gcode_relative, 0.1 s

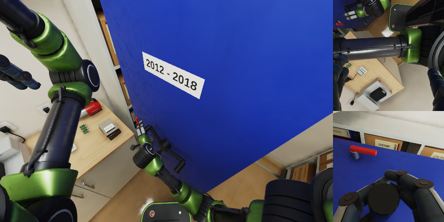R 529 136 608, 95 31 -7, -2 28 96, 0, tips 0 -5 143, 12 2 145, -12 1 145. L 232 252 1079, 0 0 -100, -100 0 0, 126, tips 0 75 145, 12 -74 147, -12 -74 147. Camera 115 1 1205, 67 -2 -74, -3 -100 0

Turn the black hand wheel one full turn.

T1 G91 G1 X-13.0 Y-13.3 Z6.1
